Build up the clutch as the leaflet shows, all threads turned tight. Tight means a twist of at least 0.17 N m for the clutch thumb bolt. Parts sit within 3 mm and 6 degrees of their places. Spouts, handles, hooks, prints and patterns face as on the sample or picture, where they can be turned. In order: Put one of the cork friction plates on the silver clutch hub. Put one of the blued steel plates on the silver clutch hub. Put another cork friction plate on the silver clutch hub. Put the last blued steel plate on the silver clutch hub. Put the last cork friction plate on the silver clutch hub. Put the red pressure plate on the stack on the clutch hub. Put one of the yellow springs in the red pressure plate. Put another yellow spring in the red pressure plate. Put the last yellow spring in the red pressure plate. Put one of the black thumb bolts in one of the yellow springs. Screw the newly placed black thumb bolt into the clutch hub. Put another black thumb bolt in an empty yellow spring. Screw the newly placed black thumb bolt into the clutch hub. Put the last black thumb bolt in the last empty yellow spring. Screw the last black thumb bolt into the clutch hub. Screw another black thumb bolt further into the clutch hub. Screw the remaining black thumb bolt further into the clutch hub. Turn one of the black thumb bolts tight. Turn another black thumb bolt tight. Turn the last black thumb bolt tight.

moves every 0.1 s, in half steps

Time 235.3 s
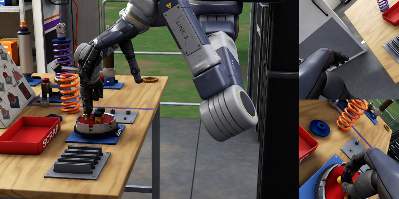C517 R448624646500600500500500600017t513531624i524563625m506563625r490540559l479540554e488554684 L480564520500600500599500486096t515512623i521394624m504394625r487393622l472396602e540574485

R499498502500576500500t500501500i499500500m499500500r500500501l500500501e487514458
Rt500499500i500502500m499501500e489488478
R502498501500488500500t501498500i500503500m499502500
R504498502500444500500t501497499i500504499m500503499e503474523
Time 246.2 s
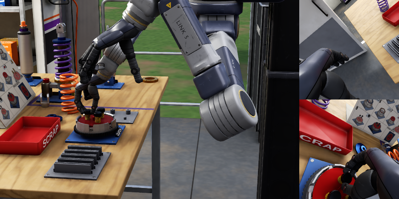C517 R448624646501600499414501551017t513530624i524563625m506562624r491540558l479540553e497544702 L480564520500600500599500486096t515512623i521394624m504394625r487393622l472396602e540574485

R498496499502610501500t504511497m500498499e453548420
R498496499502610501500i499497499r499501499l500501499
R498498499502612501500t505510498l500501499e470540425
R500498500501608503500t504507498i499498499m500498499
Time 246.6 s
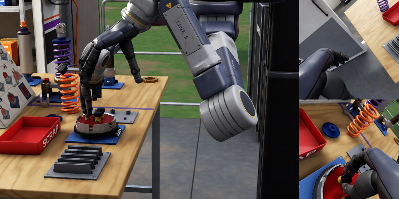C517 R448624646501600499480501598018t513530624i524563625m506563625r490541557l478541551e488554685 L480564520500600500599500486096t515512623i521394624m504394625r487393622l472396602e540574485

R500496500502588501500t501502500i500499500m500499500
R500498500500560500500t499499500i500501500m500499500r500499500l500499501e487502464
R502498501500510500500t499497500i500502500m500501500e489474489
R504498502500462500500t499496500i500503500m500502499e498472514
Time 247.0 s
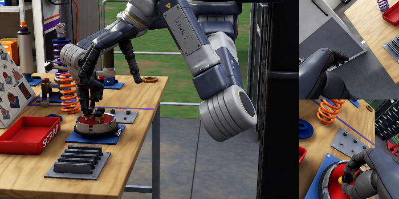C517 R447624646500600500521500598021t513529624i524564625m507566625r490540557l478541552e486555679 L479564520500600500599500486096t515512623i521394624m504394625r487393622l472396602e540574485

R504498502500426500500t500496500i500503500m500502499
R501500503500402500500e515466552
R503500503500392500500i500502500r500500501l501500501
R503500503498392499500t501499500r500500504l500500503
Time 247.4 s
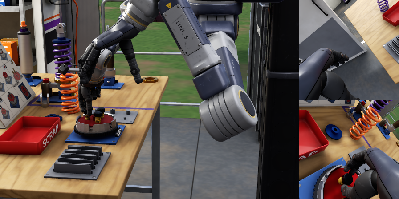C517 R447624646500600500455500589027t513525624i524567625m507567624r490540557l478540552e489548689 L480564520500600500599500486096t515512623i521394624m504394625r487393622l472396602e540574485

R504500502498392499500t502499500m500501500r500499504l501499503
R504498502500392500500r500500506e551460577
R504498502500392500500m500501501l501498503e556450573
R501500503500394500500t501504500i500497500m500497501r500501505l501499505e554448559
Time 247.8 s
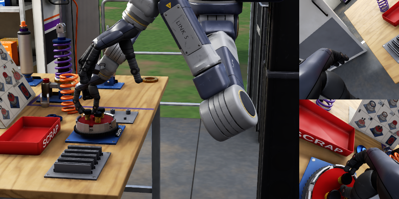C517 R448624646500600500404500527029t514524624i524568625m507568625r490540563l479539556e500539706 L480564520500600500599500486096t515512623i521394624m504394625r487393622l472396602e540574485

R501500503498414499500i500496500
R501496503497442501500i500496500m500495500
R499498502497492501500t500501500i500499500m500499500
R499498502500538500500t501506498i499497499m500496498r500500499l500501499e487526490
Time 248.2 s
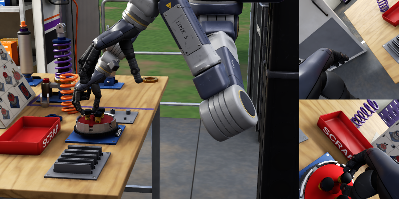C517 R448624646500600500401500486021t515528624i524565625m507564625r490540566l479539560e506534711 L480564520500600500599500486096t515512623i521394624m504394625r487393622l472396602e540574485

R501500498500576500500t502516496i499493498m499493497r500500497l500500498e465540470
R501498498499600502500t503525491i498488496m499489495l501500497e447546446
R499498497501610503500t504527490i498487496m499488495r500500497l501500497
R496498498502612501500m500490496r500500497e444552421
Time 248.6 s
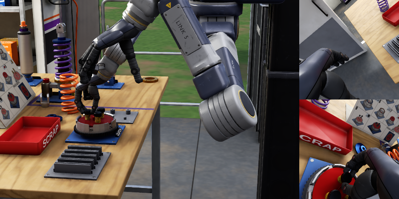C517 R448624646500600499414500551016t513531623i523563625m506561624r490540564l479539557e496544701 L480564520500600500599500486096t515512623i521394624m504394625r487393622l472396602e540574484

R498496499500612500500t505525491m500490496r500500497l501500497
R498496499502610501500t506522493i499490497m500491497r500500497l500500498e461542421
R498496499502610501500t506518494i499492497m500493497r500500497l500500498
R498496499502608501500t505513496i499495498m500495498e478536433
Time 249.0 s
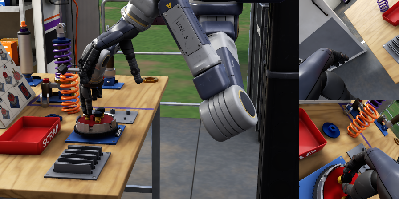C517 R448624646501600500479500598016t512531624i524563625m506562625r490540560l479539554e488554686 L480564520500600500599500486096t515512623i521394624m504394625r487393622l472396602e540574485

R498498499502590501500t502504499i499498499m500498499r500500501l501500500
R499498502501560503500t500499500i499500500m500500499l501500501
R499496502499512502500t500497500i500501500m500501499
R502498501500466500500t500496500i500503500m500502499l500500501e502486516
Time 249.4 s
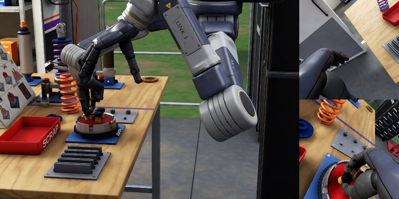C517 R447624646500600500521500598020t512529624i523564625m506564625r490540561l479539555e487558679 L479564520500600500599500486096t515512623i521394624m504394625r487393622l472396602e540574485

R502498501500426500500i500503500m500502500
R502498501500402500500e515464554
R504498502500392500500i500501500
R503500503498392499500t501499500m500501500r500500501l500500501e531456571
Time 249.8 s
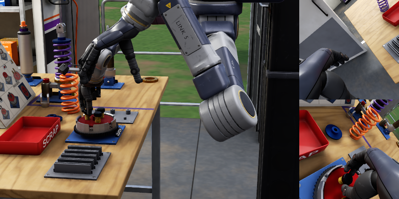C517 R447624646500600500455500589025t512526624i523567625m506566624r490540561l479539555e490551690 L480564520500600500599500486096t515512623i521394624m504394625r487393622l472396602e540574485

R503500503498392499500t502499500i500501500m500502500r500500502l500500502
R503500503500392500500t502499501r500500503l500500503e549450576
R504500502500392500500t502499501m500501501r500500503
R504498502500394500500t502503501i501498501m500497501r500500503l500500503e557450562
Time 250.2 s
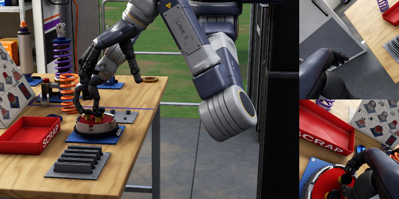C517 R448624646500600500404500527028t514525624i523568625m506568625r490540564l479539558e500541706 L480564520500600500599500486096t515512623i521394624m504394625r487393622l472396602e540574484

R502496501498414499500t501505500i501497500
R499498502498440499500t501509500i500493500m500492500
R497498501497468501500t500505500m500495500
R499498502t500501500i499500500m500499500
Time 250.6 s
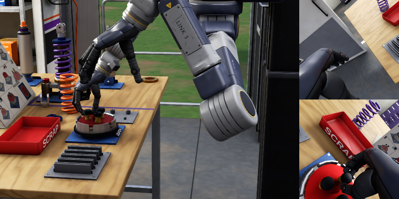C517 R448624646500600500402500479019t515529625i524564626m506563626r490540566l478539560e507533712 L480564520500600500599500486096t515512623i521394624m504394625r487393622l472396602e540574485

Rt501512496i499496498m500496497r500500499l501500499
R502500501500506500500t502524491i499490496m500491495r500500497l501500497e495500496
R500498500500526500500t503531487i498486495m499487494e489514491
R500498500500548500500m499487494r500500497l501500497
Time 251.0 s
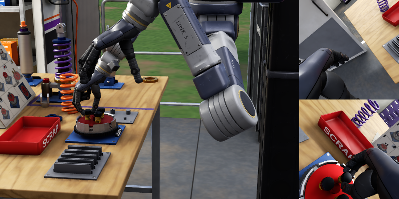C517 R448624646500600500401500487017t514531624i524564625m506563625r490540564l479539557e506534711 L480564520500600500599500486096t515512623i521394624m504394625r487393622l472396602e540574485

R498498499500576500500i498485495m499486494r500500497l501500497e465546470
R498496499502600501500t505529488i498485495e446550443
R498496499501610503500m500488495r500500497l500500498e441552428
R498496499501612503500r500500497l500500498e444546421
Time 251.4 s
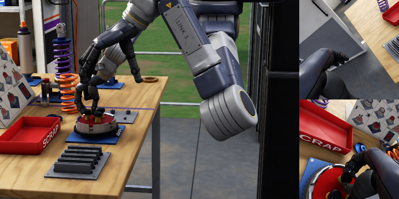C517 R448624646500600499414501552015t512531624i525562625m505561624r491540560l479539554e497545702 L480564520500600500599500486096t515512623i521394624m504394625r487393622l472396602e540574485

R498496499502612501500t508530487
R498496499502612501500e463546422
R497496501502612501500t510530487m500487494r499501498l500501499
R497496501502608501500e481536436
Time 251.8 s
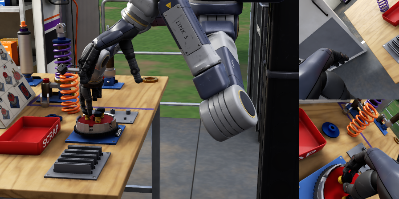C517 R448624646500600500481500598015t510532624i524562625m506562625r491540558l479539553e489555685 L480564520500600500599500486096t515512623i521394624m504394625r487393622l472396602e540574485

R499496502502588501500
R501496503500564500500t512529488r500501499l500501499e490506468
R501496503499536502500
Rt514529487m499484493r500502499l500501499
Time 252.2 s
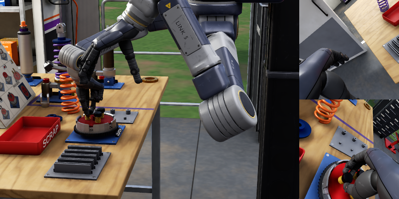C517 R447625646500600500529500596015t509532623i525561625m506563625r490541557l478541552e486558678 L479564520500600500599500486096t515512623i521394624m504394625r487393622l472396602e540574485

hold
R502496501500502500500
hold
Rt511523492i497490497m499488495
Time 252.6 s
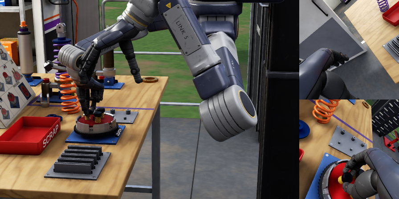C517 R447624646500600500530500595015t511533624i525562625m506563625r490542556l478541551e486558678 L480564520500600500599500486096t515512623i521394624m504394625r487393622l472396602e540574485

Rt503508498i499496499m500496499
Rt499499500i500501500m500501500
R501496503500500500500t499498500i500502500m501502500
R502498501500498500500t500497500i500503500m500503500
